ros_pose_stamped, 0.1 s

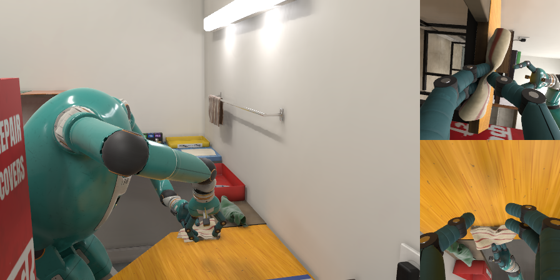R 408 -186 785, 2 39 -92, -99 -12 -8, 40, tips 0 -29 146, 12 28 147, -12 28 146. L 377 68 712, 50 -86 -13, 8 -11 99, 0, tips 0 4 145, 12 -8 148, -12 -16 145. Base. Camera 410 -1317 1276, 1 98 -18, 100 -1 0
right_pose: {position: {x: 0.4082, y: -0.1863, z: 0.7851}, orientation: {x: -0.738, y: 0.645, z: 0.121, w: 0.157}}
right_gripper: {position: 0.0401}
right_thumb: {thumb_x: 0.0000, thumb_y: -0.0292, thumb_z: 0.1455}
right_index: {index_x: 0.0115, index_y: 0.0281, index_z: 0.1466}
right_middle: {middle_x: -0.0115, middle_y: 0.0280, middle_z: 0.1464}
left_pose: {position: {x: 0.3770, y: 0.0680, z: 0.7119}, orientation: {x: 0.726, y: 0.200, z: 0.169, w: 0.636}}
left_gripper: {position: 0.0000}
left_thumb: {thumb_x: 0.0000, thumb_y: 0.0042, thumb_z: 0.1451}
left_index: {index_x: 0.0115, index_y: -0.0080, index_z: 0.1484}
left_middle: {middle_x: -0.0115, middle_y: -0.0162, middle_z: 0.1450}
base: {forward: 0.0000, left: 0.0000, turn_left: 0.000}

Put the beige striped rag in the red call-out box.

right_pose: {position: {x: 0.4083, y: -0.1863, z: 0.7853}, orientation: {x: -0.738, y: 0.645, z: 0.121, w: 0.157}}
right_gripper: {position: 0.0403}
right_thumb: {thumb_x: 0.0000, thumb_y: -0.0293, thumb_z: 0.1455}
right_index: {index_x: 0.0115, index_y: 0.0282, index_z: 0.1466}
right_middle: {middle_x: -0.0115, middle_y: 0.0281, middle_z: 0.1463}
left_pose: {position: {x: 0.3769, y: 0.0681, z: 0.7133}, orientation: {x: 0.728, y: 0.201, z: 0.168, w: 0.634}}
left_thumb: {thumb_x: 0.0000, thumb_y: -0.0033, thumb_z: 0.1417}
left_index: {index_x: 0.0115, index_y: 0.0037, index_z: 0.1436}
left_middle: {middle_x: -0.0115, middle_y: -0.0165, middle_z: 0.1451}
base: {forward: 0.0000, left: -0.0001, turn_left: 0.000}
